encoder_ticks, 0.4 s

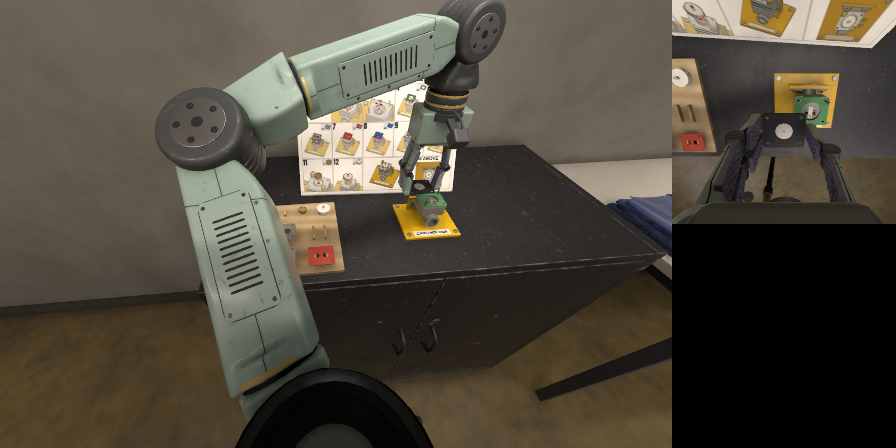R joints -31 117 74 95 60 102 104, 653 -182 128, -1 0 -100, 8 -100 -1, 53. Torso joints 590. Camera 237 -1 422, 71 -1 -71, -2 -100 0
1690,3380,2885,3134,2735,3213,3232,53,590

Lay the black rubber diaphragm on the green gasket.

1771,3369,2933,3089,2765,3189,3217,51,590
